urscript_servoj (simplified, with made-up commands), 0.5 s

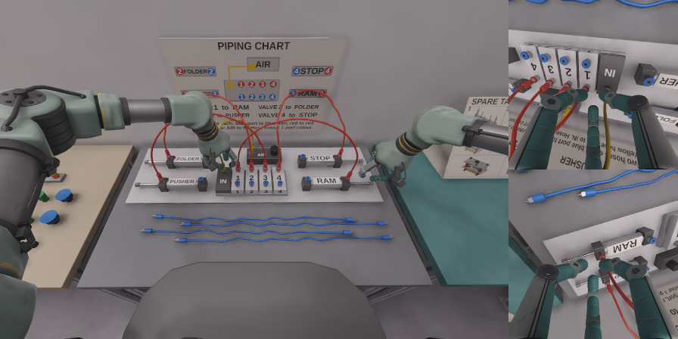R joints 89 61 -107 94 110 -67 3, 530 -364 137, 18 18 -97, 67 70 26, 21, tips 0 -18 146, 16 9 146, -16 9 146. L joints 89 27 -107 87 107 -68 24, 578 93 137, 15 -20 -97, -55 80 -25, 20, tips 0 18 147, 16 -9 147, -16 -9 146. Torso joints 459. Base. Head 0 50. Camera 105 -2 670, 64 0 -77, 0 -100 0
right: servoj([1.5615, 1.0667, -1.8721, 1.6343, 1.9242, -1.1779, 0.0609])
right: rq_move(218)
right: set_thumb([0.000, -0.018, 0.146])
right: set_index([0.016, 0.009, 0.146])
right: set_middle([-0.016, 0.009, 0.146])
left: servoj([1.5575, 0.4720, -1.8673, 1.5189, 1.8663, -1.1879, 0.4242])
left: rq_move(218)
left: set_thumb([0.000, 0.018, 0.147])
left: set_index([0.016, -0.009, 0.147])
left: set_middle([-0.016, -0.009, 0.146])
set_torso([0.459])
set_base([0.000, 0.000, 0.0000])
set_head([-0.0001, 0.8736])

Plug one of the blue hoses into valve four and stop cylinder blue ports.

right: servoj([1.6354, 1.1530, -1.9270, 1.9274, 1.7679, -1.3834, 0.0982])
left: servoj([1.6823, 0.4557, -1.9912, 1.8170, 1.8921, -1.3573, 0.6589])
left: set_index([0.016, -0.010, 0.147])
